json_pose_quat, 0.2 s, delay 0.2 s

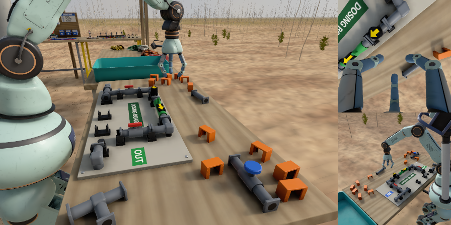R 510 36 967, 0 0 -100, 99 12 0, 56, tips 0 -36 146, 31 18 146, -31 18 146. Base. Camera 67 -740 1197, 44 79 -43, 87 -49 -1
{"arm": {"position": [0.510, 0.036, 0.967], "rotation": [0.000, -0.664, -0.748, -0.001], "gripper": 0.056, "thumb": [0.000, -0.036, 0.146], "index": [0.031, 0.018, 0.146], "middle": [-0.031, 0.018, 0.146]}, "base": [0.000, 0.000, 0.000]}

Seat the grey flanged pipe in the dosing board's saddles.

{"arm": {"position": [0.614, 0.010, 0.948], "rotation": [-0.002, -0.722, -0.691, -0.005], "gripper": 0.057, "thumb": [0.000, -0.037, 0.146], "middle": [-0.032, 0.019, 0.146]}}
